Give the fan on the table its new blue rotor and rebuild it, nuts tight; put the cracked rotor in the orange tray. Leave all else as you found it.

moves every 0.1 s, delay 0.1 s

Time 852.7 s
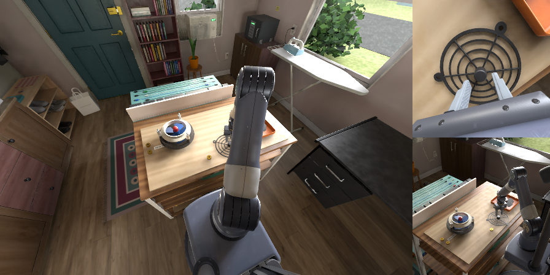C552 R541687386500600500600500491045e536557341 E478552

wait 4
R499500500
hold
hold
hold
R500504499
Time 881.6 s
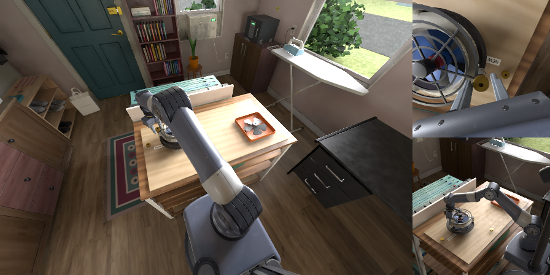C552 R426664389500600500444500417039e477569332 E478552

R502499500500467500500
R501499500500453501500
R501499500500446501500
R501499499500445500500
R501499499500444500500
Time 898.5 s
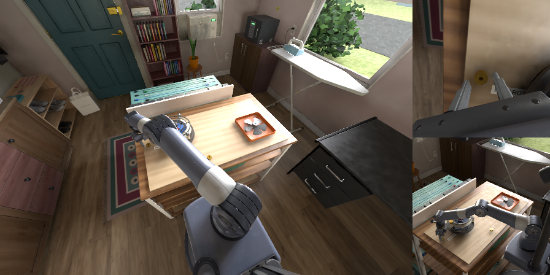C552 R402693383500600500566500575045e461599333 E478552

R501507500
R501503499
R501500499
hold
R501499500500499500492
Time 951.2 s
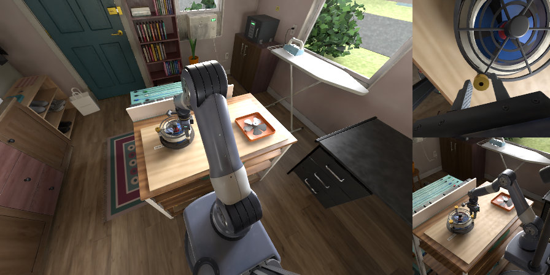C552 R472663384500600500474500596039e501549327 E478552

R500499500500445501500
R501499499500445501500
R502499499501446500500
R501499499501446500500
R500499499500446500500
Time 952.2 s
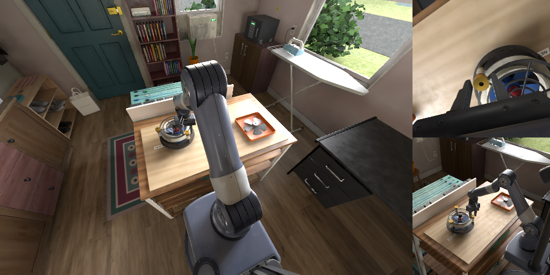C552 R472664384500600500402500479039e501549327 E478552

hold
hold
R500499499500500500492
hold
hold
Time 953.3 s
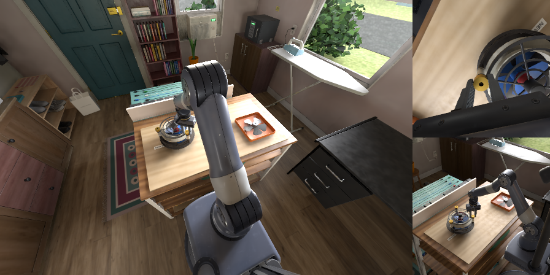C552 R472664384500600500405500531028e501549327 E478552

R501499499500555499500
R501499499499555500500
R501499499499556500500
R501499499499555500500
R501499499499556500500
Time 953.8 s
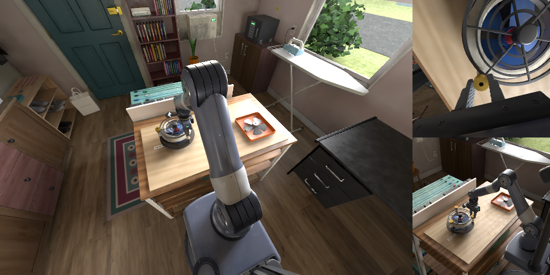C552 R472664384500600501478499597028e501549327 E478552

R501500499499554500500
R501500499499556500500
R501500499499555500500
R501500499499555500500
R501500499499555500500
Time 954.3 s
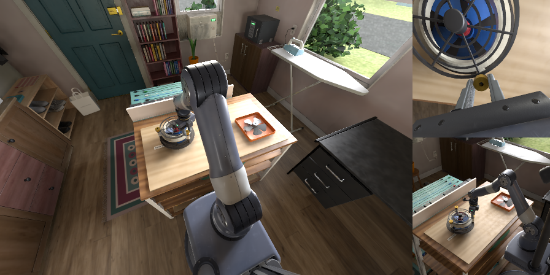C552 R472664384500600501573499568028e501549327 E478552

R501500499499555500500
R501500499500555500500
R501499499500555500500
R501499499500555501500
R501499500500555500500
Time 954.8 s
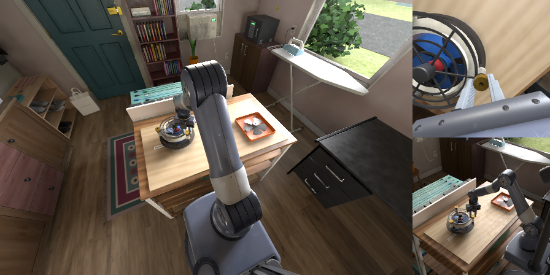C552 R472664384500600500596500472028e501549327 E478552

R501499500500555500500
R501500500500555500500
R501500499500555500500
R501500499500556500500
R501500499500554500500
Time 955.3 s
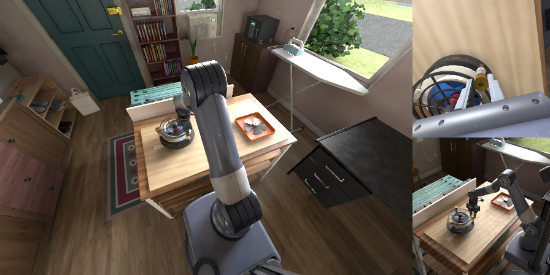C552 R472664384500600500524500403028e501549327 E478552

R501500499500554500500
R501499499500555500500
R501499500500549500500
R501499500500531500500
hold
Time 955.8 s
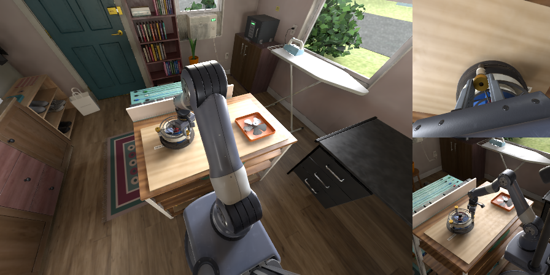C552 R472664384500600500438500421028e501549327 E478552

hold
R501499499500500500500
hold
R501499499500500500511
hold
hold
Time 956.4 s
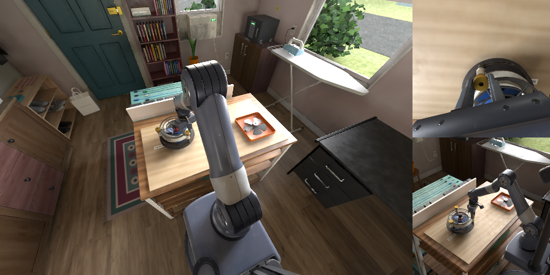C552 R472664384500600500425500433029e501549327 E478552

hold
R500500500500497500500
R500500500500480500500
R501499499500462500500
R501499499500452500500
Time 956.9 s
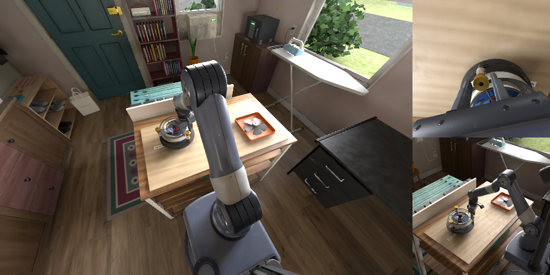C552 R472664384500600500434500425039e501549327 E478552

R501499499500451500500
R501500500500449501500
R501499500500449501500
R501499499500449500500
R501499499500449500500
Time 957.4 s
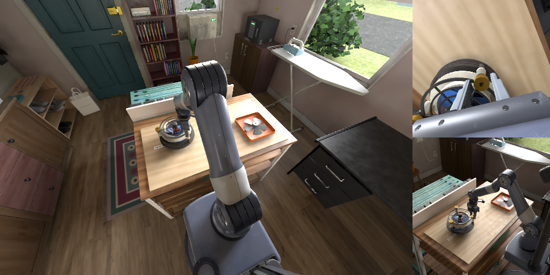C552 R472664384500600500520500402039e501549327 E478552

R501500499500450500500
R501500500500450500500
R500499499500450501500
R500499499500449501500
R501499499500451500500
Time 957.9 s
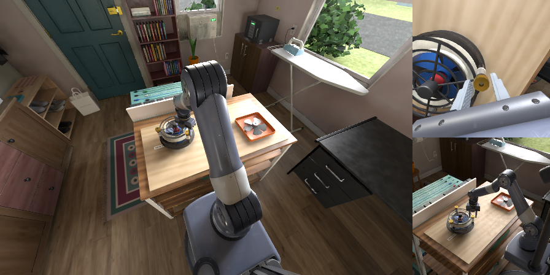C552 R472664384500600500592500460039e501549327 E478552

R501500500500455500500
R501499500500473500500
R501499499500490500500
hold
hold
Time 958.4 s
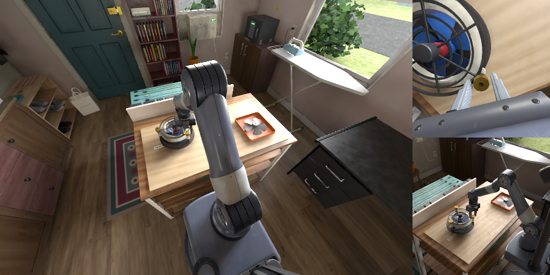C552 R472664384500600500598500520039e501549327 E478552

R501499500501500500492
hold
R501500499500500500492
hold
R501500499500500500492
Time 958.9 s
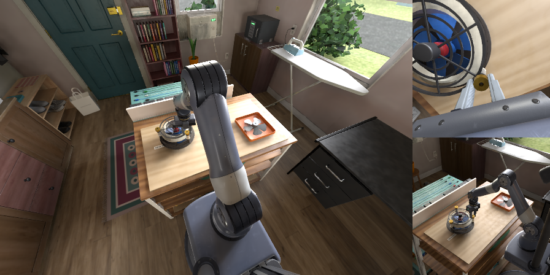C552 R472664384500600501598500521028e501549327 E478552

hold
R501500499500504500492
R501500499500521500500
R501500499500540500500
R501500499500550500500
R501500499500552500500
R501500499500552500500
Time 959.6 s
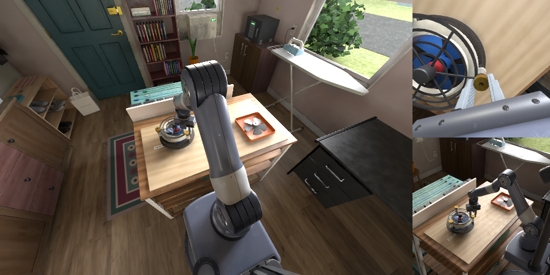C552 R472664384500600501596500471028e501549327 E478552

R501500499500552500500
R501500499500552500500
R500500499500552500500
R500500499500551500500
R500500499500549500500
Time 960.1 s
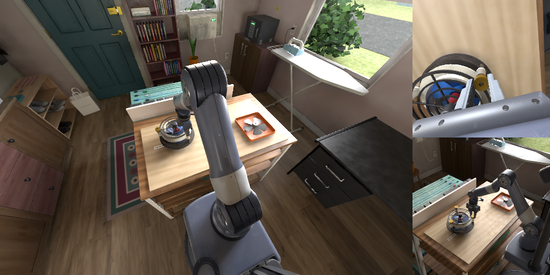C552 R472664384500600500530500405028e501549327 E478552

R500500499500542500500
R501500500500534500500
R501500500500524501500
R501500500500516501500
R501500499500509500500
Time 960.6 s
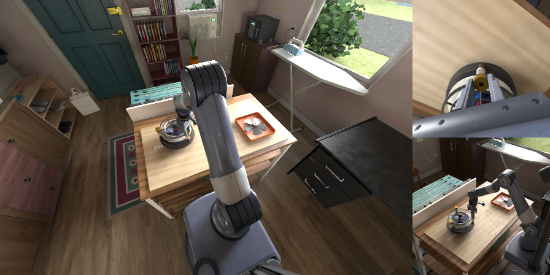C552 R472664384500600500463500407029e501549327 E478552

hold
hold
R501500500500502500516
hold
hold
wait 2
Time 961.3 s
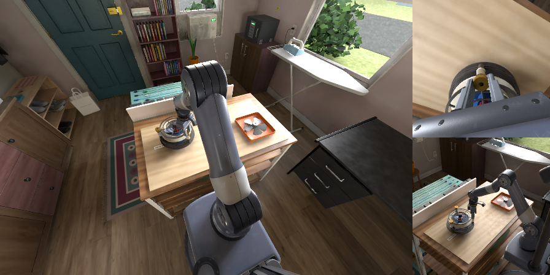C552 R472664384500600500457500410029e501549327 E478552

hold
R500499499
hold
R501497499
R501490499
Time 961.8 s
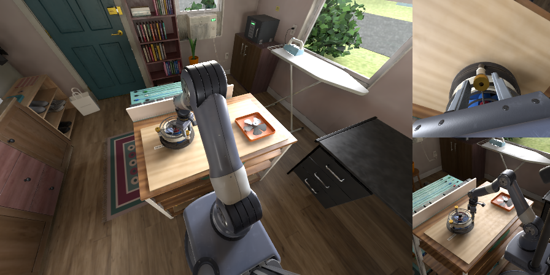C552 R472664384500600500456500410045e501549327 E478552

R502482497
R504473492
R508469484
R513469473
R518473464
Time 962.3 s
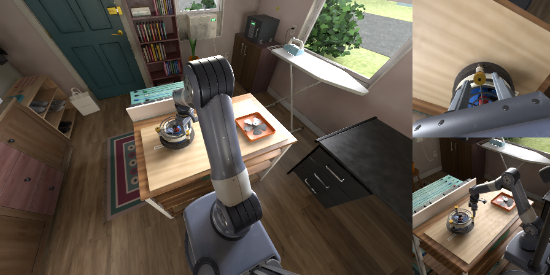C552 R474653380500600500456500410045e504543320 E478552

R519477462
R517482466
R512488475
R508493485
R504497493
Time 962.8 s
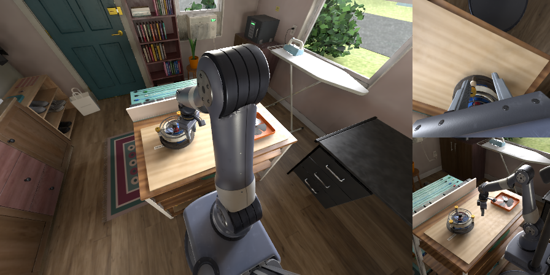C552 R482642363500600501456501410045e513533303 E478552

hold
hold
hold
hold
hold
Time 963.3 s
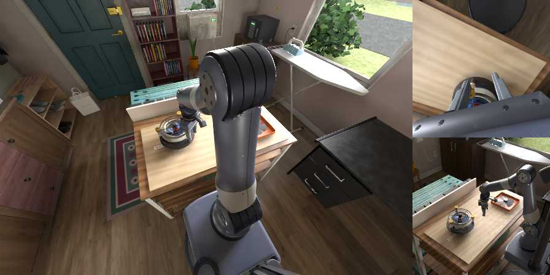C552 R483642361500600500456500410045e514532301 E478552

hold
hold
hold
hold
hold
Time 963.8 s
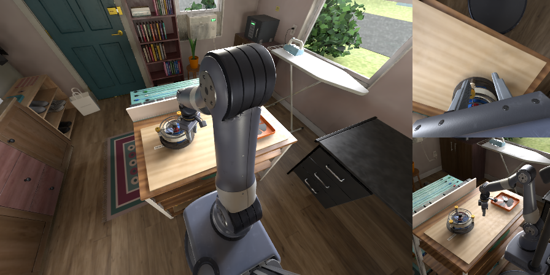C552 R483642361500600500456500410045e514532301 E478552

done
